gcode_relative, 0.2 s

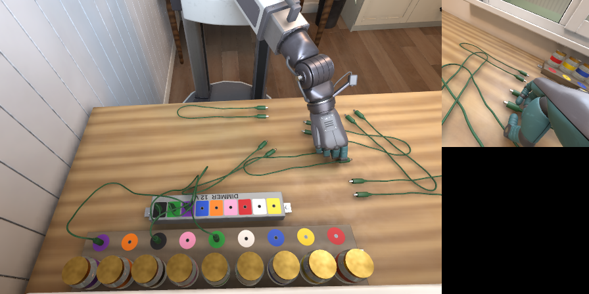R 558 381 -1, -7 29 -96, 97 23 -1, 7, tips 17 30 104, 18 66 105, 6 36 87, -8 31 78, -19 32 70. Base. Camera 964 145 582, -55 -11 -83, -13 99 -5

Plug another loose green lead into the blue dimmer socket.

G91 G1 X0.0 Y0.0 Z-2.6 A0.0 B0.0 C0.0 S6.3
